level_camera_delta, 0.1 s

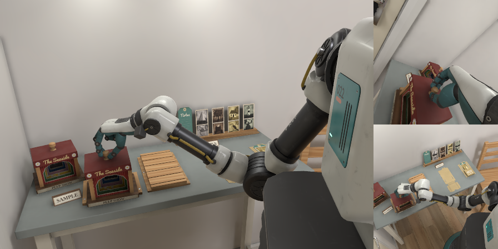R -244 387 738, -39 91 11, -90 -40 15, 11, tips 15 34 124, 24 59 125, 6 61 125, -10 42 56, -22 42 51. Base. Camera 526, -1 38 93, 100 2 0

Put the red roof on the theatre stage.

R502501501500500500489t502515495i499493498m500495498r500499500l500500500 B500500500
